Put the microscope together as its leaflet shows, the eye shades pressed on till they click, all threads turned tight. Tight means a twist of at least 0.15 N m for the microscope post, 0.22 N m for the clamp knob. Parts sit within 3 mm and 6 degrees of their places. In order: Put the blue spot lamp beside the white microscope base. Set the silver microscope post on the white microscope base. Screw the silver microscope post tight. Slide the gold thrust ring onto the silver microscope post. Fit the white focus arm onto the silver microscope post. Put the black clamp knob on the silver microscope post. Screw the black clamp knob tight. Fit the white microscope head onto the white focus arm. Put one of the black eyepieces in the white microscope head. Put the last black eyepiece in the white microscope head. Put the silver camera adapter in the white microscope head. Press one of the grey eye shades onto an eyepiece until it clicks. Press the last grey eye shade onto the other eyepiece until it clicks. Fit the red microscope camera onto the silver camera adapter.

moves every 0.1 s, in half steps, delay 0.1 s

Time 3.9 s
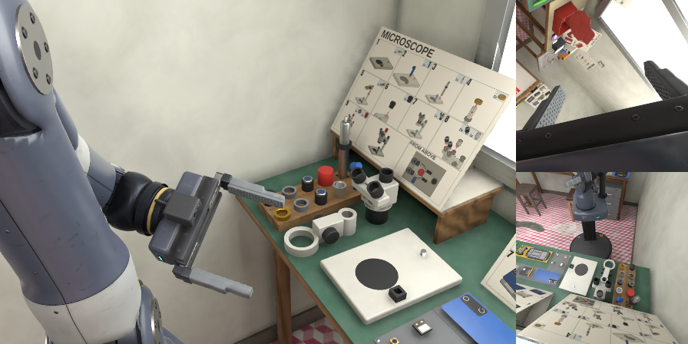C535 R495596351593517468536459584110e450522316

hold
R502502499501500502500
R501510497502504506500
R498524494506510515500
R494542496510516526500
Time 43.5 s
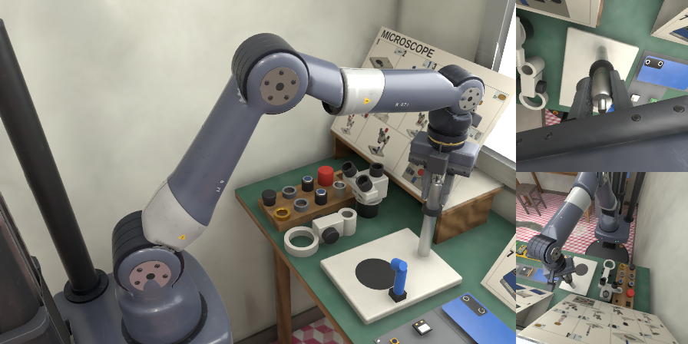C535 R576645430500600500583500443025e497565406

R498498501501534497500
R498498501501534497500
R498498501501534497500
R498498501501534497500
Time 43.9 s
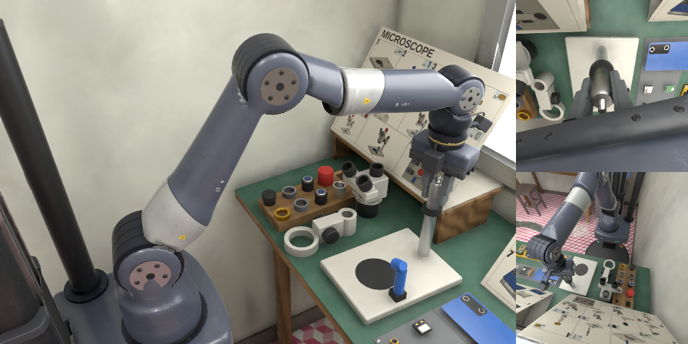C535 R576645430500600500565500424025e497565406

R498498501501532497500
R498498501501544497500
R498498501501572497500
R498498501500582496500
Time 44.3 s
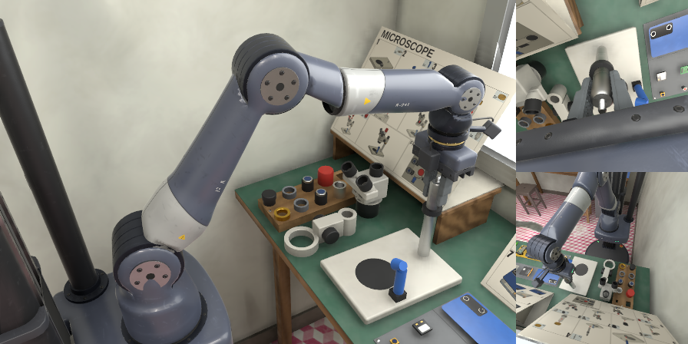C535 R576645430500600500537500407025e498565406

R498498501500564496500
R498498501499544498500
R498498501499534498500
R496498501499534498500
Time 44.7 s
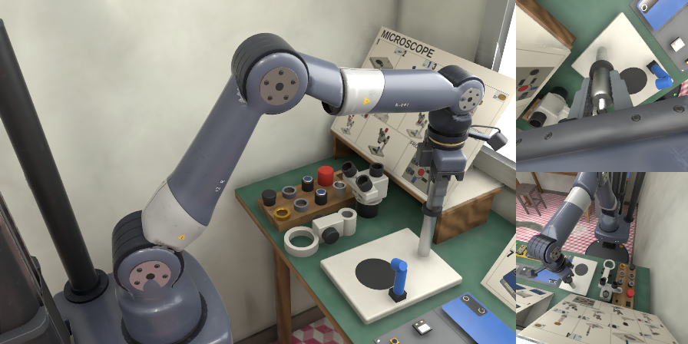C535 R577645430500600500493500400025e497565406

R496498501499534498500
R498498501499544498500
R498498501499570498500
R498498501499594498500
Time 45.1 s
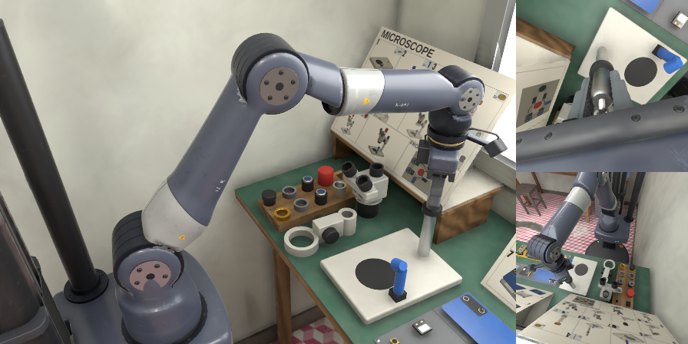C535 R577645429500600500461500408025e497565406

R496498501499602498500
R496498501499592498500
R498498501499566498500
R498498501499544498500
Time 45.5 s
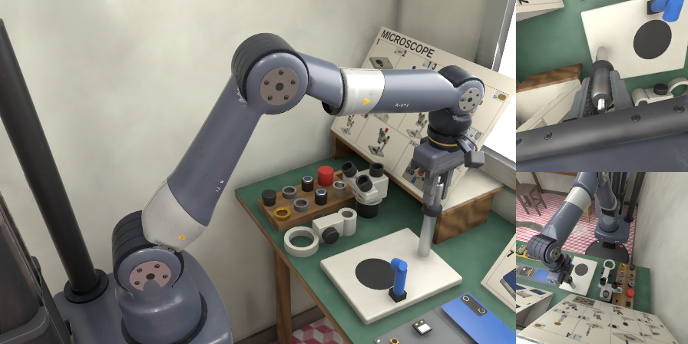C535 R576645429500600500411500454025e497565406

R498498501499536498500
R498498501499534498500
R498498501499532498500
R498498501499544498500
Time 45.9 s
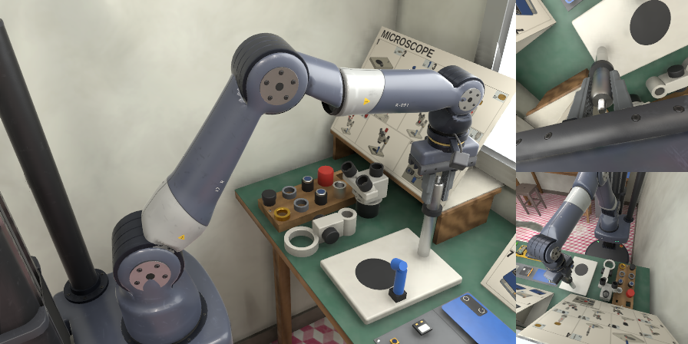C535 R576645429500600500402500480025e497565406

R498498501499572498500
R498498501499594498500
R498498501499602498500
R498498501499602498500
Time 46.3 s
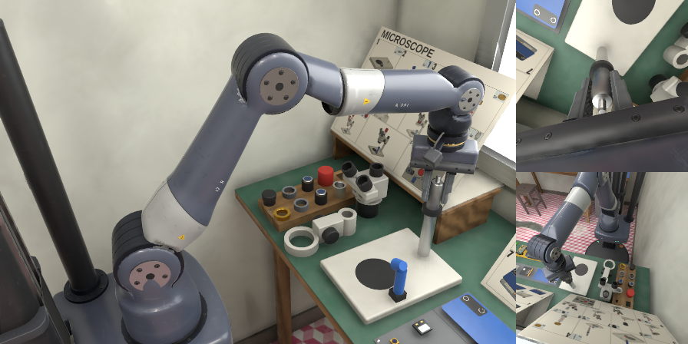C535 R576645429500600501407500537025e497565406

R498498501499602498500
R498498501499586498500
R498498501499548498500
hold
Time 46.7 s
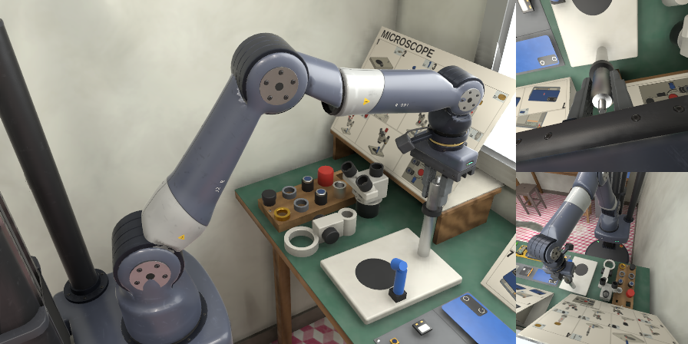C535 R576645429500600501450499587025e497565406

hold
R498498501499500498510
R498498501499500498508
hold
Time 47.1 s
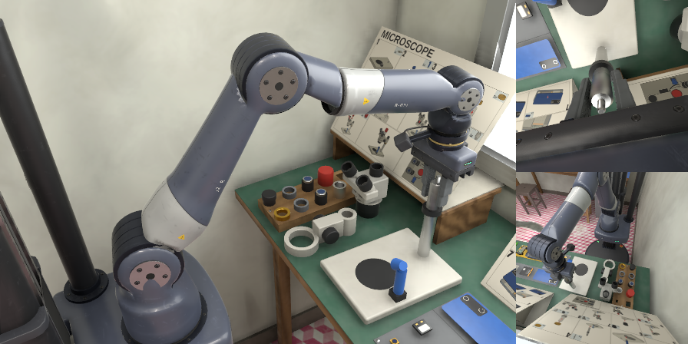C535 R576645430500600501453500588033e497565406

hold
R499498498499496498500
R499498498500464500500
R499498498500424500500
